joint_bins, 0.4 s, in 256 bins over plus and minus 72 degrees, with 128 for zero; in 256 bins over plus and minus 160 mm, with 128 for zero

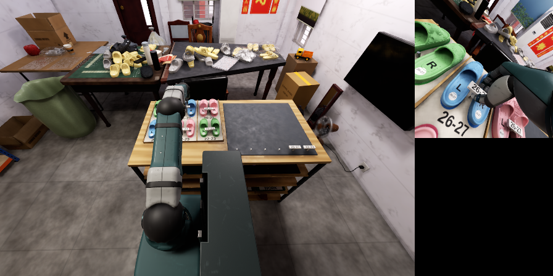R joints 88 63 53 26 0, 98 -770 74, 0 -1 -100, 4 -100 1, 15, tips 16 32 124, 21 61 125, 5 61 125. Torso joints 599. Base. Head -90 50. Camera -60 95 746, 0 -64 -77, -100 0 0

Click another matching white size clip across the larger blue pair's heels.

128 129 128 128 128 1 128 128 128 128 128 128 128 128 128 128 128 128 128 128 128
